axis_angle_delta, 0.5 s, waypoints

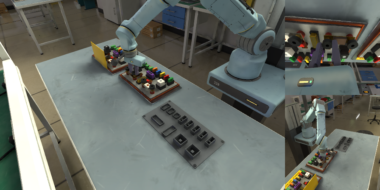R 512 -326 70, 0 0 -100, 30 -95 0, 26. Base. Camera 871 320 533, -41 -64 -65, -81 58 -6

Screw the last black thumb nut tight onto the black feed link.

position: -1.0 -0.3 0.0; rotation: 0.00 0.01 -1.00 39.3; gripper: 4.1
base: 0.0 0.0 0.0
